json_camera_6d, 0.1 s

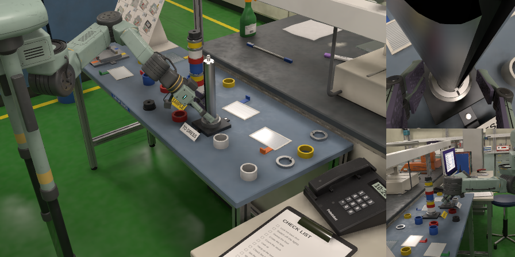R 53 -55 1551, 70 57 43, 9 53 -85, 72. Base. Camera 843, -6 -84 -53
{"arm": {"position": [0.053, -0.055, 1.551], "rotation": [0.709, -0.631, -0.313, 0.095, 0.526, -0.845], "gripper": 0.072}, "base": [0.000, 0.000, 0.000]}

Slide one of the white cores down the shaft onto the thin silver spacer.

{"arm": {"position": [0.046, -0.061, 1.547], "rotation": [0.728, -0.614, -0.304, 0.095, 0.529, -0.843], "gripper": 0.072}, "base": [0.000, 0.000, 0.000]}
